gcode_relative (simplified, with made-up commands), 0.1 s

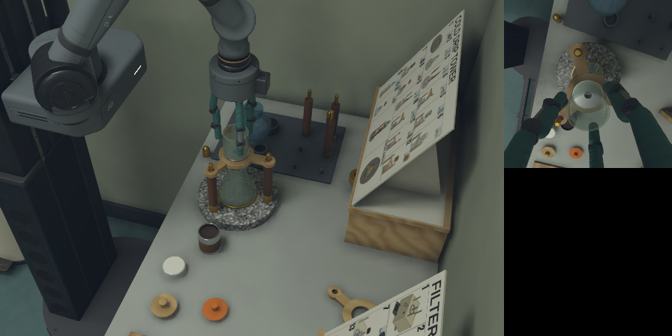R 405 59 971, 0 0 -100, 48 88 0, 66. Camera 726 -842 1852, -21 67 -72, 95 30 0

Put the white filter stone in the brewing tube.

G91 G1 X0.0 Y0.0 Z0.0 A0.0 B0.0 C0.0 S68.4
